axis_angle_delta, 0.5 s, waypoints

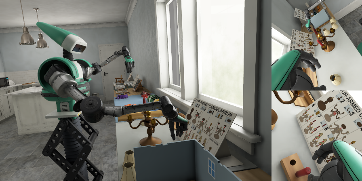R 606 -276 145, -1 0 -100, 71 71 -1, 34, tips 15 22 125, 24 71 126, 6 71 125, -10 40 66, -21 39 60. L 381 421 465, 0 0 -100, -28 96 0, 41, tips 15 -19 124, 24 -75 126, 6 -75 125, -10 -40 66, -21 -39 60. Base. Camera 396 -1133 538, 2 99 -16, 100 -3 -8

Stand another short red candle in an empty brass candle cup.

right position: 0.0 -0.1 -4.7; rotation: -0.84 -0.51 -0.20 0.2; gripper: 3.3; thumb: 0.0 0.0 0.0; index: 0.0 0.0 0.0; middle: 0.0 0.0 0.0; ring: 0.0 0.0 0.0; little: 0.0 0.0 0.0
left position: 0.0 0.0 0.0; gripper: 4.2; thumb: 0.0 0.0 0.0; index: 0.0 0.0 0.0; middle: 0.0 0.0 0.0; ring: 0.0 0.0 -0.1; little: 0.0 0.0 0.0
base: 0.0 0.0 0.0
